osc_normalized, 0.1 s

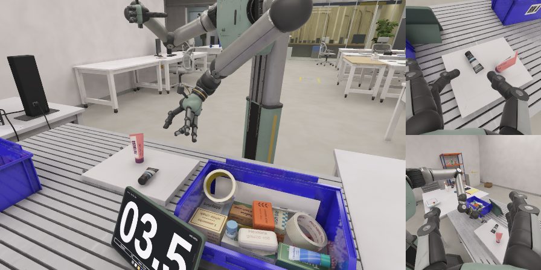R 501 -52 577, -16 99 -7, 99 16 -2, 126, tips 0 -75 145, 23 74 147, 0 74 147, -23 74 147. L 510 306 194, 72 19 -66, 30 -95 5, 52, tips 0 36 145, 23 -100 131, 0 -34 146, -23 -101 131. Camera 698 1045 510, -35 -84 -41, -92 38 1

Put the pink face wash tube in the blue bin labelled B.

[0.000, 0.000, 0.000, 0.000, 0.000, 0.000, -1.00, 0.000, 0.000, 0.000, 0.000, 0.000, 0.000, 0.000, 0.000, 0.000, 0.000, 0.000, 0.000, 0.056, -0.130, -0.065, 0.008, -0.033, -0.060, 0.16, 0.000, 0.000, 0.000, 0.000, 0.000, 0.000, 0.000, 0.000, 0.000, 0.000, 0.000, 0.000]
